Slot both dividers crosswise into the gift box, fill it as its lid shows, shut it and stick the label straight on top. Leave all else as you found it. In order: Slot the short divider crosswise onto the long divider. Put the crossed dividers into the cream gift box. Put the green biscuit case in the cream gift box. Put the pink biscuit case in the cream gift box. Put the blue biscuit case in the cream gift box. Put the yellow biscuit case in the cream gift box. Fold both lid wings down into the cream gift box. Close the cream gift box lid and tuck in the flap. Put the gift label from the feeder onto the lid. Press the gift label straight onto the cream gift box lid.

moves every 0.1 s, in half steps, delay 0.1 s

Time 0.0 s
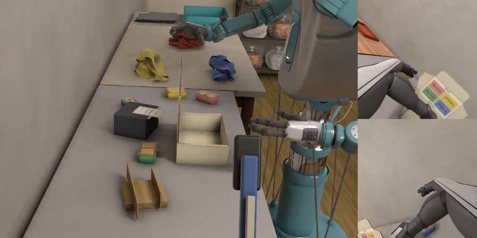C525 R508600664485513402405469510096t515488623i521606624m504606625e600587740 L559615515432503573574503568096t515512623i521394624m504394625e662584530

hold
R500494500 L500494500e502482486
R500478500e496470503 L500478500e501452462
R502460500e493448505 L500462500e501426450
R502454500e496442503 L500456500e499420449
R500460500e496446499 L502460500e494426455
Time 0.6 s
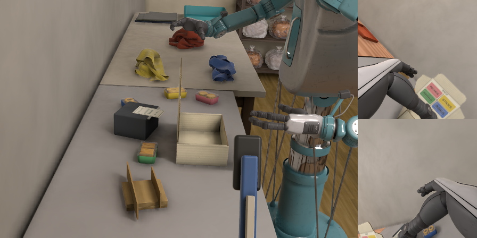C525 R509593664485513402405469510096t515488623i521606624m504606625e599579741 L559608515432503574574503568096t515512623i521394624m504394625e663571521

R498472500e494458499 L500470500e491440460
Re494476499 Le490460468
hold
hold
hold
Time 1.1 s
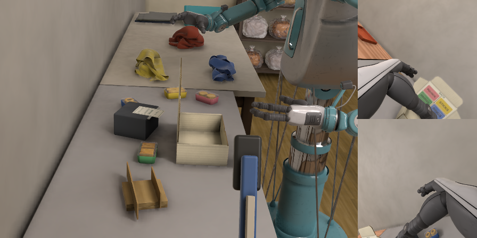C525 R508590664485513402405469510096t515488623i521606624m504606625e598573740 L559605515432503573574503568096t515512623i521394624m504394625e661562515

hold
R509508511519510509500 L481504491488518502500
R517516521538518515500 L462510481473536502500
R521522523548520517500 L453512477467544504500
R519520523550518515500 L452512479467544504500
R519522523552516515500 L452512481467542504500
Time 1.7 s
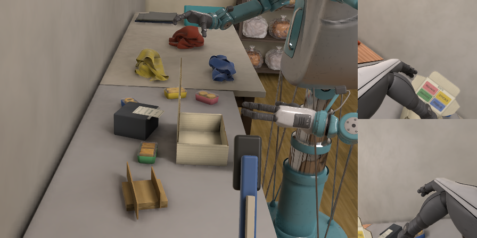C525 R511593668474533409410459511096t515488623i521606624m504606625e605573743 L554607512449514585586514550096t515512623i521394624m504394625e649561504

R519522523553514513500 L454512482467542502500
R519520521553512509500 L456512484467542502500
R519520521554510507500 L457510486467544504500
R517522521556506505500 L465510489467544504500
R516522518556504502500 L471508494467542502500
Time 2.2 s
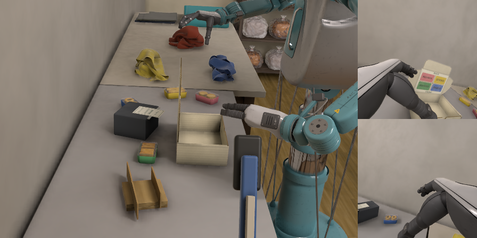C525 R515600675459567439415447499096t515488623i521606624m504606625e614572746 L543611508483539591596525507096t515512623i521394624m504394625e623558492

R516522518555500499500 L478508499468542500500
R518524519555498497500 L486508502468544500500
R516524518555494495500 L493506507468544500500
R516524518555492493500 L498506512466542499500
R514524518554492491500 L506504515466542501500
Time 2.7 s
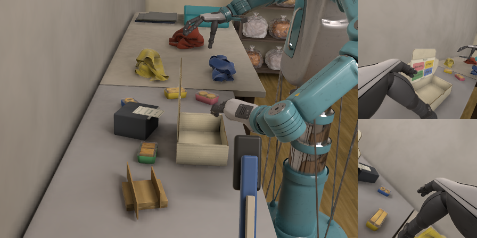C525 R520607681459589479415454472096t515488623i521606624m504606625e611564749 L540614507517564575590522461096t515512623i521394624m504394625e603553489

R514522516550492491500 L510502515467540502500
R509514509531494492500 L513498512475526505500
R504506503513496496500 L512494516485514510500e456396496
L514498516487508510500e424372510
L511500510485502510500e431396519
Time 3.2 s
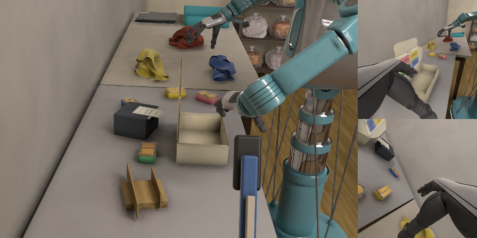C525 R523612686465593509415473454096t515488623i521606624m504606625e606563749 L543615511532582549573511433096t515512623i521394624m504394625e591531489

L515500512484500516500e472422516
L524494515480496526500e505426511
L534492519478492531500
L543492522475490537500
L551492527472488541500
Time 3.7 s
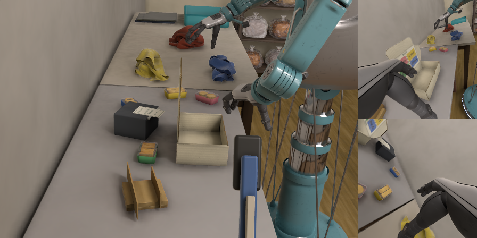C525 R523612686465593509415473454096t515488623i521606624m504606625e606563749 L548614514512594533573514434096t515512623i521394624m504394625e592511491

L555492528470488542500
L557492530468490544500
L556492532470490544500
L552494531472490541500
L534498521480494526500
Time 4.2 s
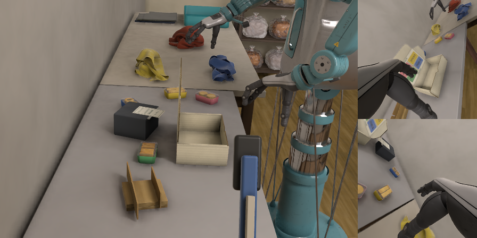C525 R523612686465593509415473454096t515488623i521606624m504606625e606563749 L560612520475596509573525436096t515512623i521394624m504394625e613506491

hold
R498500500 L500500500498500502500
hold
hold
hold
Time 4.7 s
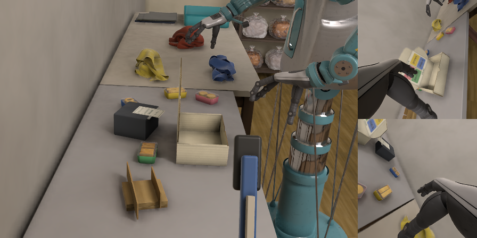C525 R522612686465593509415473454096t515488623i521606624m504606625e606563749 L564612522464593499572528436096t515512623i521394624m504394625e622508492

B500505498
B501514495
B502525491
B503535487
B504544483
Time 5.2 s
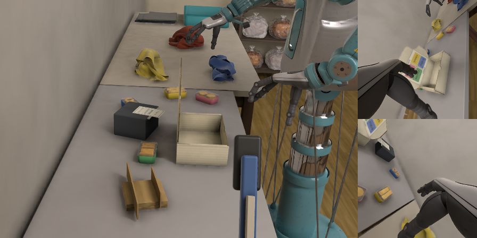C525 R522612682465593509415473455096t515488623i521606624m504606625e607563743 L561611518464593500571527435096t515512623i521394624m504394625e619508486

B505551480
B506557478
B506562476
B506565475
B506565475
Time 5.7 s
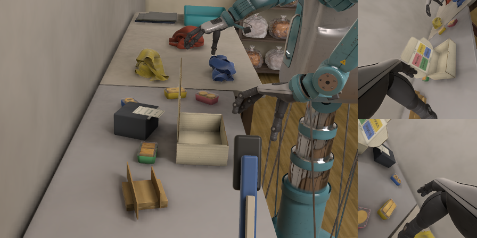C525 R521612661466593512412473462096t515488623i521606624m504606625e610563716 L547611495464593503566528430096t515512623i521394624m504394625e602508459

B506564475
B506562476
B506558478
B505552480
B504544483
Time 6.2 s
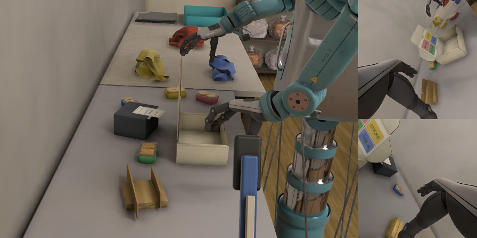C525 R517612637467593515408473471096t515488623i521606624m504606625e610563683 L527612469464593506559528424096t515512623i521394624m504394625e579508428

B503535486
B503526490
B502516494
hold
hold
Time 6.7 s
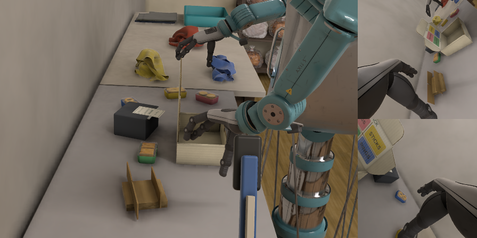C525 R514612624468593517407473475096t515488623i521606624m504606625e609563667 L516612456465593508555528421096t515512623i521394624m504394625e566508413

B500500500
Lm500502500
Li498500500m500519499
Li496500500m500544485
Li495500500m501556462
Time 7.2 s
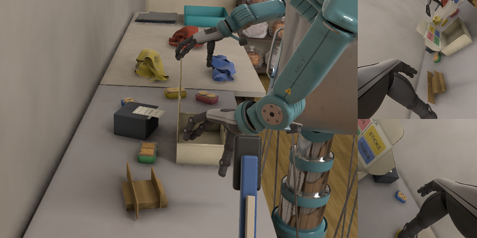C525 R514612624468593517407473475096t515488623i521606624m504606625e609563667 L516612456465593508555528421096t515512623i521394624m504398625e566508413

Li496500500m502543456
Lm502520467
hold
Lm501502493
Lm500500495
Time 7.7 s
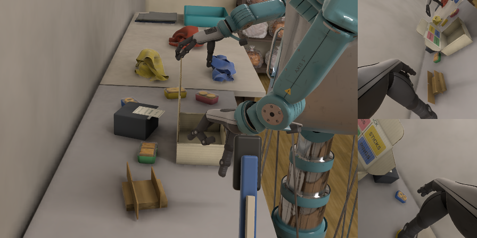C525 R514612625468593517407473475096t515488623i521606624m504606625e609563667 L516612456465593508555528421072t515512623i516395624m506456579e566508413

Rm500498500
Ri498500500m500481499
Ri496500500m500456485
Ri495500500m501444462
Ri496500500m502457456
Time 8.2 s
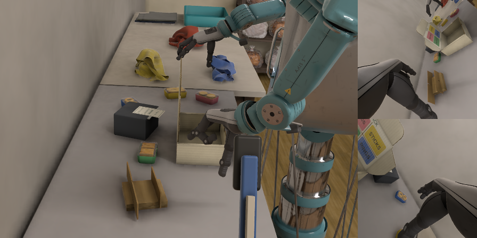C525 R514612625468593517407473475093t515488623i519606624m504586623e609563667 L516612456465593508555528421072t515512623i516395624m506456574e566508413

Rm502480467
hold
Rm501498493
Rm500500495 Li500503501
L493508505503512508500t500494501i500511501
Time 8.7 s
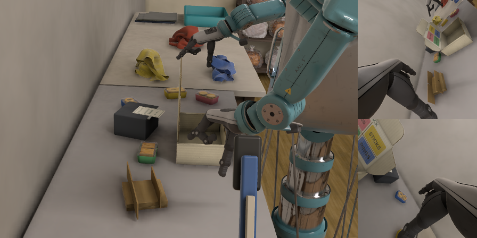C525 R514612625468593517407473475071t515488623i516605624m506543578e609563667 L516612456465593508555528421072t515512623i516395624m506456574e566508413

L484518512509528521500t500489501i500516501
L478526517512540528500t500488501i500514500
L477530519512544528500t500487500i500512500
L477528519513548526500t500487500i500513500
L475528519511548524500t500487500i500513500
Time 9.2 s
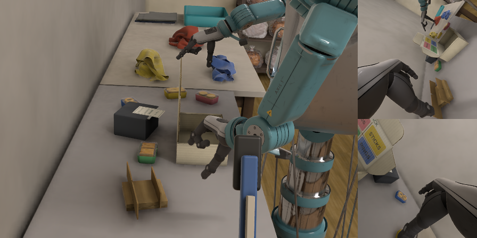C525 R514612625468593517407473475072t515488623i516605624m506544574e609563667 L511616460453585525528541413050t515499624i516413625m506456574e556518411

L473528519509550519500t500487500i500512500
L473528519506552515500t500489500i500512500
L473526519502552512500t500490500i500510500
L471524518500552512500t500491500i500504500
L471524520499554510500t500491500i500503500
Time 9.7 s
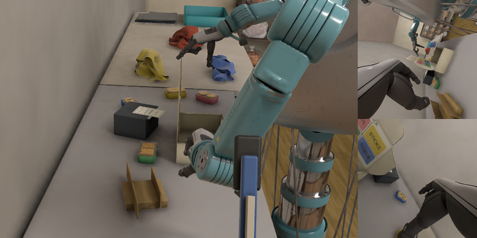C525 R514612625468593517407473475072t515488623i516605624m506544574e609563667 L505623466459574553479549416023t515481624i516431625m506456574e544534413

L471524522493554507500t500498499i500505499
L471524522487552506500t501488497i502517496m500500498
L471524522483552506500t500497500i500501500m500500501
L472524525481552506500t500491499i500505499m500500499
L472522525477550505500t501484495i501511495m500500497
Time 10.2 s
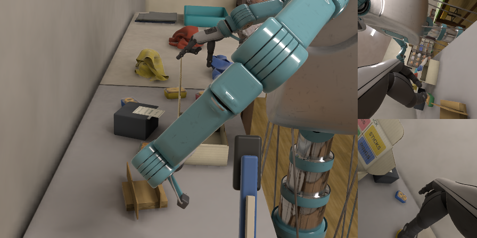C525 R514612625468593517407473475072t515488623i516605624m506544574e609563667 L498629472483576563438541434005t516470623i517443623m506456573e532548420

L472522525471546506500t500502501i499495501m500500501
L474522527467544508500m500500502
L476522527463542507500t499511503m500500502e449504548
L474520527460538509500
L479514519471528506500
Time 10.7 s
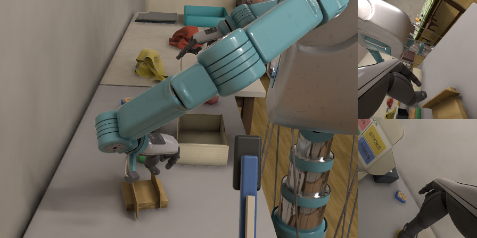C525 R514612625468593517407473475072t515488623i516605624m506544574e609563666 L492636478502590544412523458008t516470624i516437625m506456574e519554432

hold
L500502500496504501500
hold
hold
L500504502
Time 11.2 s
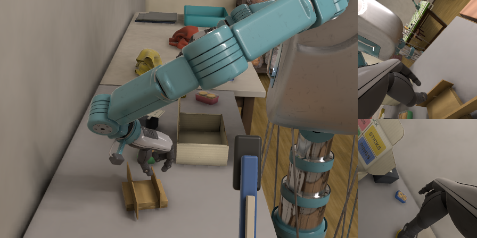C525 R514612624468593517407473475072t515488623i516605624m506544574e609563666 L489638480504595531407514467011t515472624i515436625m506456574e514554437

L502524500
L504544501
L504550501
L500542500
L500524500
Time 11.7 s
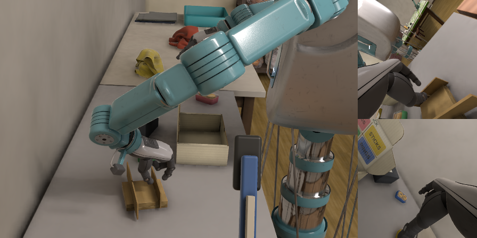C525 R514612625468593517407473475072t515488623i516605624m506544574e609563667 L490645480504595531407515467011t515472624i515436625m506456574e513558440

hold
L500502500
hold
L500500500t500497500i500501500
Lt500495500i500504500
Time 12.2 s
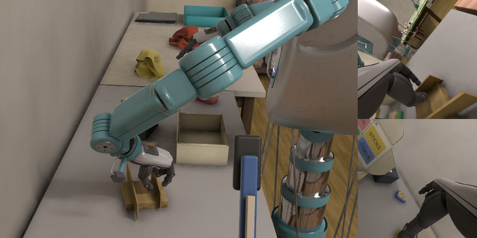C525 R514612625468593517407473475072t515488623i516605624m506544574e609563667 L490648480504595531407514467011t515472624i515436625m506456574e513560442

hold
Lt500496500i500504500
Lt500496500i500504500
Li501504500
Lt500496500i501504500
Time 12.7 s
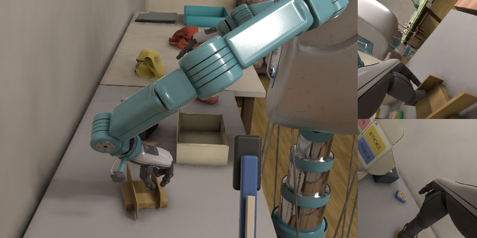C525 R514612625468593517407473475072t515488623i516605624m506544574e609563667 L490648480504595531407514467001t515465624i516442625m506457574e513560442

Lt500496500i501504500
Lt500496500i500504500
Lt500496500i500504500
Lt499496500i500504500
Lt500494498i501506498
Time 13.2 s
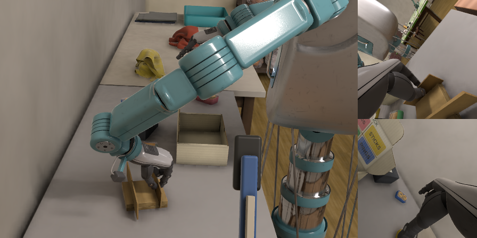C525 R514612625468593517407473475072t515488623i516605624m506544574e609563667 L490648480504595531407514467000t515461625i516446626m506457574e513560442

Lt502482492i503518491m500500497
Lt504472485i506528483
Lt504470484i504530482m500500497
Lm500500497
Lt508472486m500500497
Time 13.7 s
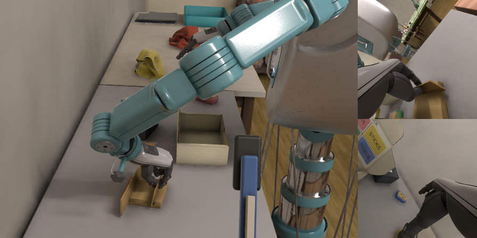C525 R514612625468593517407473475072t515488623i516605624m506544574e609563667 L490648480504595531407514467000t511458623i518448624m506456570e513560442

Li505528484m500500497
Lt510472485m500500497
L500496500
L498476500500498500500m500500497
L498454500500492500500
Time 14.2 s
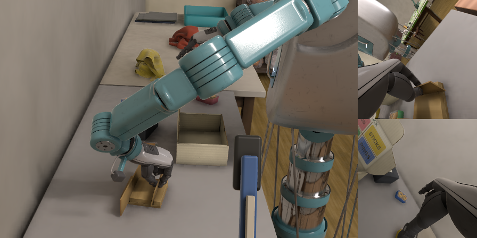C525 R514612625468593517407473475072t515488623i516605624m506544574e609563667 L490648480504595531407514467000t511458623i517448625m506456567e513560442

L496444501500476500500t511472486m500500497
L492448501500458500500
L488458500502448500500
L488470500502448500500m500499499
L490484503502448500500
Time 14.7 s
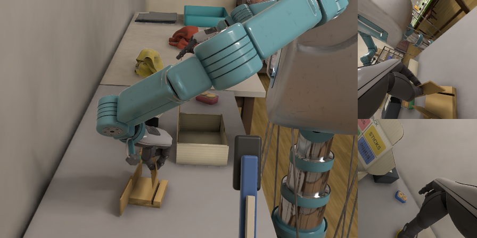C525 R514612625468593516407473475072t515488623i516605624m506544574e609563667 L487634480492595530425514436000t512458623i517448625m506456563e521551429

L490496503500448500500t512471485
L488502502500446500500
L488502502502446500500
L488502502502448500500
L488502502500448500500
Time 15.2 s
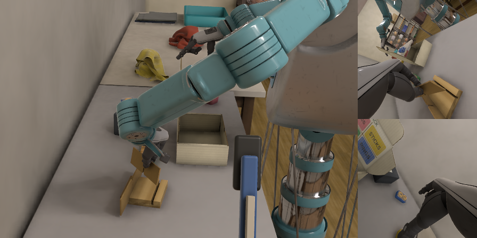C525 R514612625468593516407473475072t515488623i516605624m506544574e609563667 L484634481480595524460514410000t512458623i517448625m506455563e527547423

L488502502500448500500
L488502502500448500500
L488502502500448502500t513471485i506528484
L487502504500448502500
L487500504500448502500
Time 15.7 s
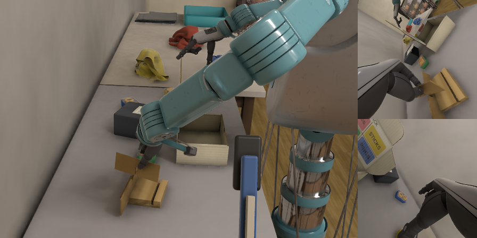C525 R514612625468593517407473475072t515488623i516605624m506544574e609563667 L480635481471595512506514401000t512458623i517448625m506455563e533544419

L485500504500450500500
L490498503502468502500
hold
Lt514471484i506527484
hold
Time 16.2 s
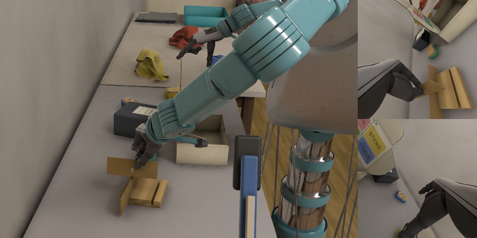C525 R514612625468593517407473475072t515488623i516605624m506544574e609563667 L478635481468595504534515407000t512458623i517448625m506455563e533543418

hold
L499502504502502498500
L500504502506504497500
L500506500508504497500
L500506500508504497500
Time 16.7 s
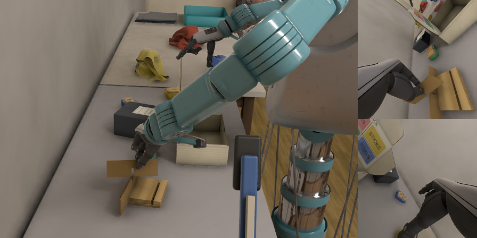C525 R514612625468593516407473475072t515488623i516605624m506544574e609563667 L478635482470595506532516407000t515458623i517448625m506455563e534544418

L498504502510504497500
L497504504515506496500
L497510504517506496500
L498516502510504497500
L500524502
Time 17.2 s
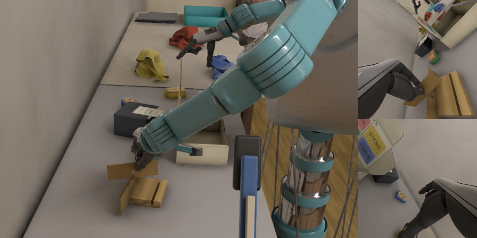C525 R514612625468593517407473475072t515488623i516605624m506544574e609563667 L477637483473595519528526408000t516458623i517448625m506455563e536549418

L500530500
L502530500
L504528499500500500500
L506524497
L506516497
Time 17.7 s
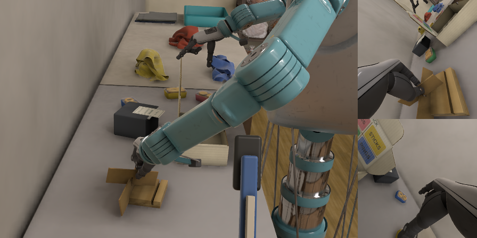C525 R514612625468593517407473475072t515488623i516605624m506544574e609563667 L478643483473594520528527408000t515458623i517447625m506455563e536555420

Lt511472485i506529484
hold
hold
L498504498500510500500
L499504496500522500500
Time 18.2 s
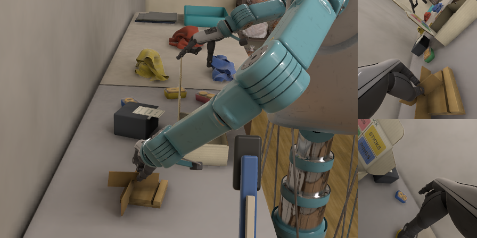C525 R514612625468593516407473475072t515488623i516605624m506544574e609563667 L478645483473594520527527408000t515457623i517447625m506455563e536556420

L497504494500528498500e488510511
L499504494498530498500
L499504494498530498500
L499502494498526500500
L501502494500516500500
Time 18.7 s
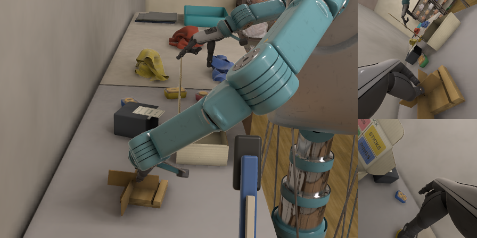C525 R514612625468593517407473475072t515488623i516605624m506544574e609563667 L478645482479594526503527404000t516457623i517447625m506455563e533558423

hold
L500502498500502498500
L500502500
hold
L500498500498500500500
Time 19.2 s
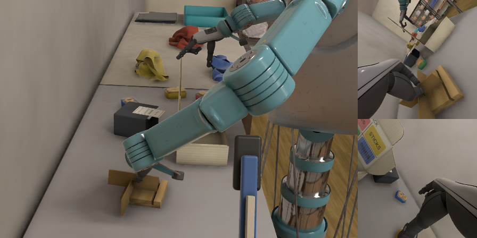C525 R514612625468593517407473475072t515488623i516605624m506544574e609563667 L478645482481594527498527404000t516458623i517447625m506455563e532559424

L502472500
L508444499
L533428498501504494500
L559426498500506488500t509473486i507530483
L580438505500504488500
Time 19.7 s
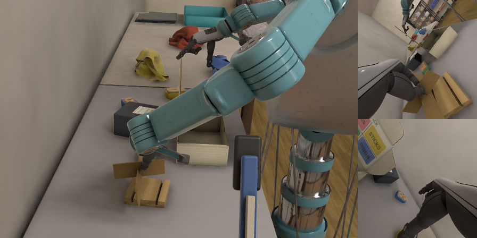C525 R514612625468593517407473475072t515488623i516605624m506544574e609563667 L485631481485595526497526404000t518458623i516447625m506455563e535547418

L591454514501500492500
L598468525503498494500
L601476532503496496500
L598480537503494496500t505472486
L591484543
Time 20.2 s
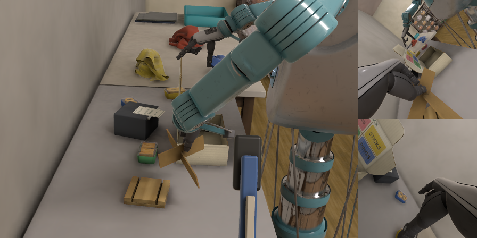C525 R514612625468593517407473475072t515488623i516605624m506544574e609563667 L508623487489596527501527404000t524458623i517449624m506455563e541533414

L578488551500496498500t496475487i506527484
L563492559500496498500t488483491i504517490
L541496554500496498500t489492496i502509495
L522500545
L513502540500498500500i502511492
